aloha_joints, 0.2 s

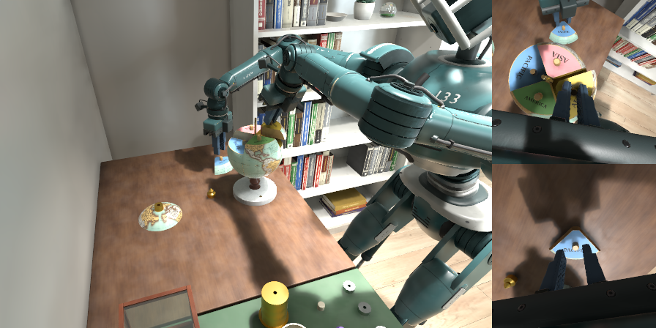R joints 103 64 -118 86 -84 74 66, 480 -421 72, 0 -1 -100, -71 -70 0, 26. L joints 105 -10 -88 82 -84 65 19, 374 -240 243, 12 -46 -88, -97 -26 1, 11. Torso joints 317. Base. Camera 704 518 616, -27 -80 -53, -95 32 -1
[1.837, -0.172, -1.531, 1.426, -1.459, 1.128, 0.331, 0.10, 1.805, 1.114, -2.064, 1.508, -1.459, 1.297, 1.148, 0.23, 0.317, 0.000, 0.000, 0.000]

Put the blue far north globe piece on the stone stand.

[1.836, -0.172, -1.532, 1.425, -1.459, 1.129, 0.328, 0.00, 1.805, 1.115, -2.064, 1.511, -1.461, 1.295, 1.153, 0.23, 0.317, 0.000, 0.000, 0.000]
